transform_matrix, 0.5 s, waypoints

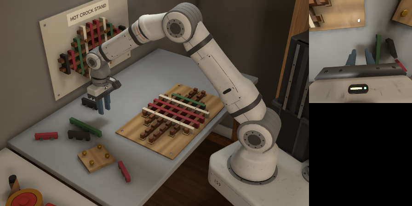R 335 -523 877, 0 -1 -100, 94 34 0, 27. Base. Camera 803 534 1671, -46 -69 -56, -83 56 -2
matrix: -0.340 0.940 -0.003 0.335 0.940 0.340 -0.005 -0.523 -0.004 -0.005 -1.000 0.877; gripper: 0.027
base: 0.000 0.000 0.000

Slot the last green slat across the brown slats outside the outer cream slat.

matrix: -0.341 0.940 0.002 0.418 0.940 0.341 -0.007 -0.544 -0.008 -0.001 -1.000 0.865
